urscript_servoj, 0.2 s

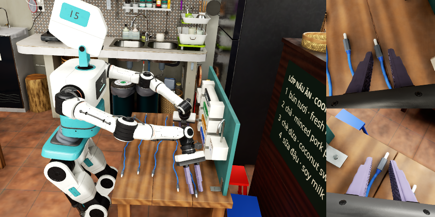R joints 83 28 -103 62 -122 82 -72, 640 -361 17, 23 -52 -82, -91 -41 0, 35. L joints 82 0 -105 42 -112 96 -52, 600 188 17, 6 56 -82, 99 -11 0, 32. Torso joints 309. Base. Camera 493 -1317 885, -2 90 -44, 100 4 4
servoj([1.4527, 0.4878, -1.7986, 1.0736, -2.1365, 1.4235, -1.2596]) # right
rq_move(185) # right
servoj([1.4388, 0.0028, -1.8282, 0.7367, -1.9488, 1.6722, -0.9010]) # left
rq_move(192) # left
set_torso([0.309])
set_base([0.000, 0.000, 0.0000])

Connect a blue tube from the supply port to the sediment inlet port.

servoj([1.4500, 0.4871, -1.7991, 1.0686, -2.1366, 1.4188, -1.2613]) # right
rq_move(255) # right
servoj([1.4362, 0.0048, -1.8300, 0.7356, -1.9504, 1.6673, -0.9022]) # left
